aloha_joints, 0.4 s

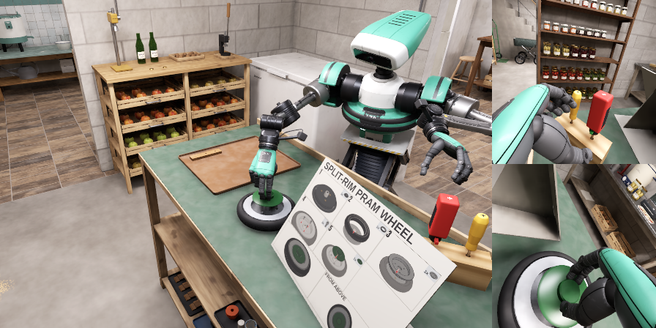R joints 84 17 -46 56 49 -72 7, 740 -127 903, -1 1 -100, 95 31 0, 33, tips 15 21 125, 24 69 126, 6 69 125, -10 43 56, -22 41 51. L joints 89 71 -66 130 23 -94 131, 575 312 1042, 77 -6 -63, -28 -92 -26, 68, tips 15 -5 125, 21 -88 126, 4 -88 125, -13 -89 122, -27 -87 110. Torso joints 172. Base. Camera 1551 348 1523, -72 -50 -48, -57 82 0
[1.547, 1.248, -1.159, 2.269, 0.406, -1.648, 2.294, 0.70, 0.015, -0.005, 0.125, 0.021, -0.088, 0.126, 0.004, -0.088, 0.125, -0.013, -0.089, 0.122, -0.027, -0.087, 0.110, 1.466, 0.304, -0.797, 0.971, 0.848, -1.254, 0.113, 0.34, 0.015, 0.021, 0.125, 0.024, 0.069, 0.126, 0.006, 0.069, 0.125, -0.010, 0.043, 0.056, -0.022, 0.041, 0.051, 0.172, 0.000, 0.000, 0.000]

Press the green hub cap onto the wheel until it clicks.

[1.547, 1.247, -1.159, 2.269, 0.406, -1.648, 2.294, 0.70, 0.015, -0.005, 0.125, 0.021, -0.088, 0.126, 0.004, -0.088, 0.125, -0.013, -0.089, 0.121, -0.028, -0.090, 0.108, 1.462, 0.308, -0.799, 0.976, 0.845, -1.244, 0.114, 0.18, 0.017, 0.040, 0.120, 0.023, 0.057, 0.123, 0.006, 0.062, 0.122, -0.010, 0.043, 0.056, -0.021, 0.041, 0.051, 0.172, 0.000, 0.000, -0.001]
